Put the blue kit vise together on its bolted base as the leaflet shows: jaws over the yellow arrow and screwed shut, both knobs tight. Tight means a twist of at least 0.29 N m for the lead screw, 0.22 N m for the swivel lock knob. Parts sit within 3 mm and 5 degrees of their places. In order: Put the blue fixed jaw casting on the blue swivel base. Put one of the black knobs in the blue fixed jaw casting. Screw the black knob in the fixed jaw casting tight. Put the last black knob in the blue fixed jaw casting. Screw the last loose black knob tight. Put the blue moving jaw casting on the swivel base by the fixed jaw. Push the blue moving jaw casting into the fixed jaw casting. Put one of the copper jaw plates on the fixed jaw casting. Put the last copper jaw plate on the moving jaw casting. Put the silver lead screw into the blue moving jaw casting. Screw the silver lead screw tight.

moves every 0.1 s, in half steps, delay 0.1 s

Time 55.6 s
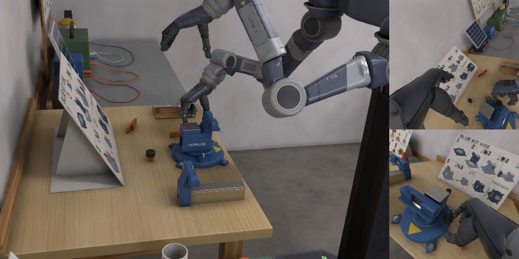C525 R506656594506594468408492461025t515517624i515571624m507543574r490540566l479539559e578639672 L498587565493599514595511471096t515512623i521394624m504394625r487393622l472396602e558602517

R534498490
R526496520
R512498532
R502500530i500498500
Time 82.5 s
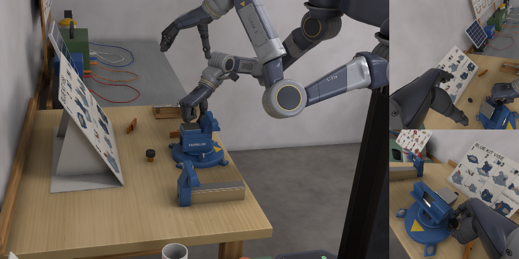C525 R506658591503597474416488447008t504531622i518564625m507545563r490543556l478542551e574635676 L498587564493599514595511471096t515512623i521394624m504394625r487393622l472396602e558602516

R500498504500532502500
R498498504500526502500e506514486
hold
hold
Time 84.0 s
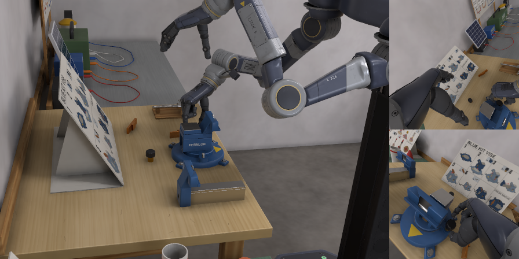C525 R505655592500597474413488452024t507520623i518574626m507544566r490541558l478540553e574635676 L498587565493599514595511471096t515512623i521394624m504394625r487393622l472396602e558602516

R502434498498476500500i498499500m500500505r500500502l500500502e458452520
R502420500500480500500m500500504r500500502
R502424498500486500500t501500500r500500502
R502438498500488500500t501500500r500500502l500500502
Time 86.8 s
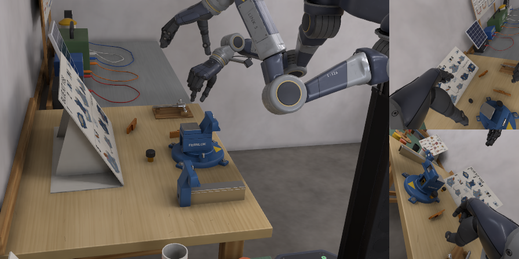C525 R508645627469594486443470424026t515518624i515575626m506544574r490540566l478539560e602631689 L498583565493599514595511471096t515512623i521394624m504394625r487393622l472396602e558599516

R502446498e492454504 L502446498e496448502
R502454498e496458502 L502454498e498456502
R502460498e498460500 L504460500e500462500
R502460500e500460500 L504460500e500462500
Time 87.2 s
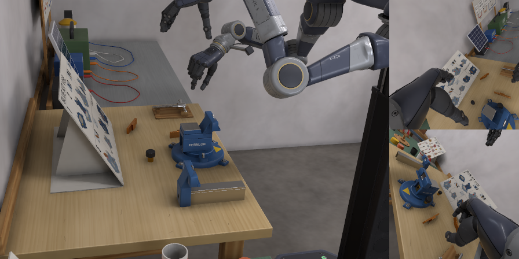C525 R508634627469594486443470423026t515518624i515575626m506544574r490540566l478539560e601621689 L498572565493599514595511471096t515512623i521394624m504394625r487393622l472396602e557589517

R504460500e500460500 L502460498e500460500
R504464498e500462498 L502466498e502466498
R502476498e502470496 L504478498e504476498
hold
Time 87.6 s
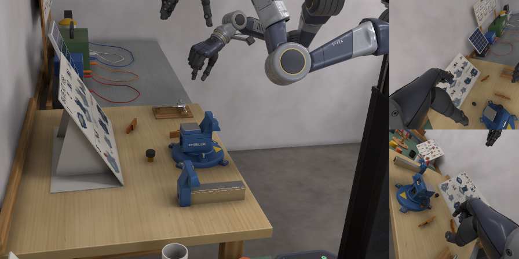C525 R508626627469594486443470424026t515518624i515575626m506544574r490540566l478539560e602612689 L498565565493599514595511471096t515512623i521394624m504394625r487393622l472396602e557580517

hold
hold
L502496498
hold
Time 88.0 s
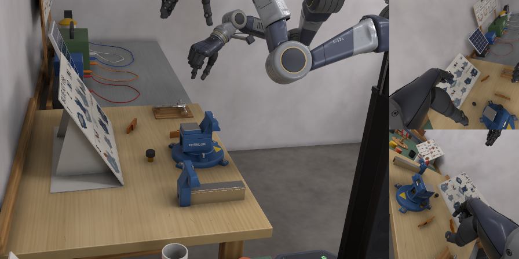C525 R508626627469594486443470424026t515518624i515575626m506544574r490540566l478539560e602610689 L498564565493599514595511471096t515512623i521394624m504394625r487393622l472396602e558579516

hold
Li499500500m500513500r500505501
Li496500500m500539491r500528499l501515506
Li495500500m501556468r501560478l505546502
Li495500500m502546454r502559452l507563478
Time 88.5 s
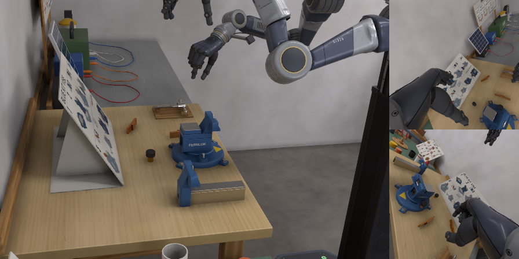C525 R508626627469594486443470424026t515518624i515575626m506544574r490540566l478539560e602610689 L498564565493599514595511471089t515512623i519395624m504421621r487412622l473405606e558579516

Lm502523460r504534447l506547454
Lm501506479l504519457
Li500499500r500500488l500500479
Ll500498495
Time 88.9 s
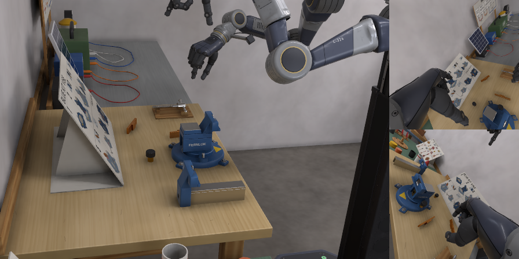C525 R508626627469594486443470424026t515518624i515575626m506544574r490540566l478539560e602610689 L498564565493599514595511471072t515512623i515395624m506456576r490460567l479462563e558579516

Lm500500499l501500498
L502506498500498502500t500494502i500506502l501500498
L498526498500494506500t500488501i500512501
L492546496502488508500i500512501
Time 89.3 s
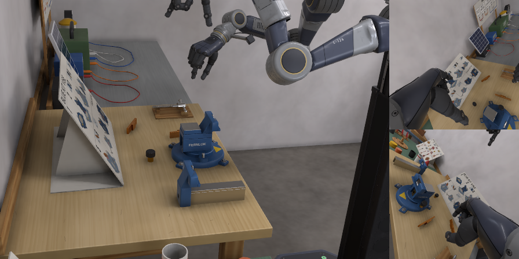C525 R508626627469594486443470424026t515518624i515575626m506544574r490540566l478539560e602610689 L497566565492599514595512472068t515510624i515398625m506456574r490460566l479461560e558580516

L488564496502484510500t500489500i500511500
L484576496502480512500t500495500i500501500
L482584498502478514500t500487500i500513500m500500498r500499498l500500498
L482588498502478512500t500495500i500504500m500501500r500499500l500500499
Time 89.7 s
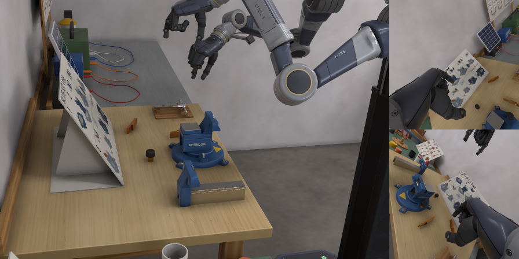C525 R508626627469594486443470424026t515518624i515575626m506544574r490540566l478539560e602610689 L493581564482597513597520485049t515497625i515409626m506456574r490460566l479461560e563592516

L482590498504478510500t500486500i500513500m500500499r500500499l500500499
L480592498506478510500t500502500i500497500m500500501r500500501l500500501
L480592498506478508500e540548506
L480590498506478504500
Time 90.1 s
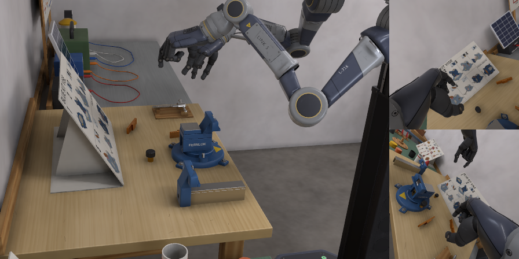C525 R508626627469594486443470424026t515518624i515575626m506544574r490540566l478539560e602610689 L488602564473595512596527503036t515488625i515418626m506456574r490460566l479461559e573607517

L478590496506478502500
L478590498508480500500
L480590496510480500500
L480590496510478500500
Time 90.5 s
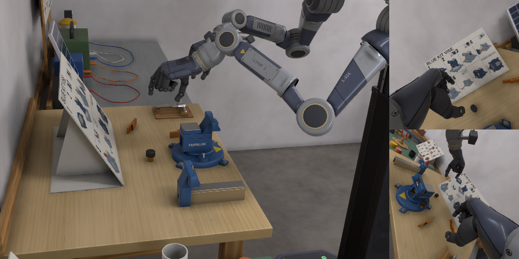C525 R508626627469594486443470424026t515518624i515575626m506544574r490540566l478539560e602610689 L482622564470595513594527520042t515492625i515414626m506456574r490460566l478461560e580615520

L480588496510480498500
L480582496510482498500
L482574496510484498500e498500510
L484564498510486498500
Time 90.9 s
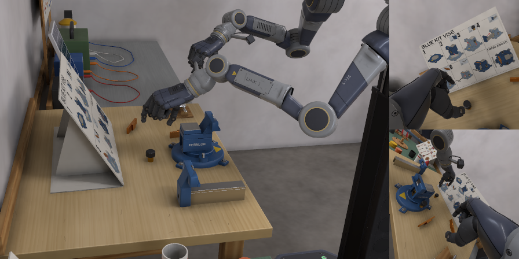C525 R508626627469594486443470424026t515518624i515575626m506544574r490540566l478539560e602610689 L477641563469594516591524535042t515493625i515414626m506456574r490460566l478461560e583618524

L486554496508486498500
L490546496508488498500
L492538498506492498500
L496526498504494498500
